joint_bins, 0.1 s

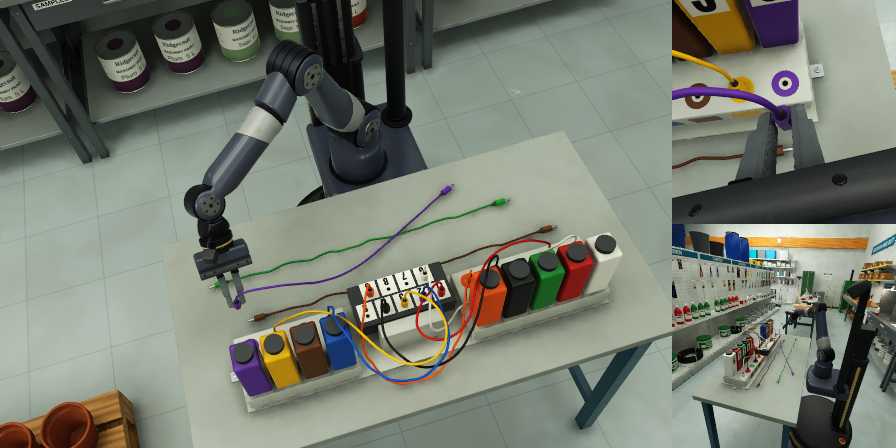R joints 53 32 72 36 56 -76, 492 -388 153, 62 0 -79, 12 -99 10, 15. Torso joints 378. Base. Camera 1222 -237 1443, -55 7 -83, 27 96 -10

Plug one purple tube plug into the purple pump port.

125 133 127 136 121 131 1 128 128 128 128
